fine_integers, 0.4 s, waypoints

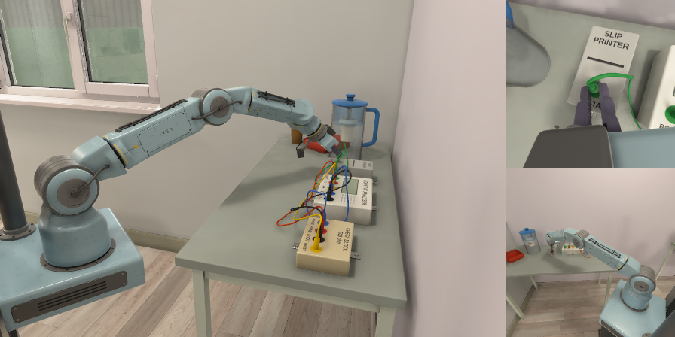R 890 -18 875, 65 -29 -70, -40 -92 1, 11. Base. Camera -16 -880 1268, 51 78 -35, 84 -55 0
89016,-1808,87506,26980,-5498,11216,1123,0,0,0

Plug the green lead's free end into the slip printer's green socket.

88999,-1805,86801,26996,-5492,11212,0,18,14,-1
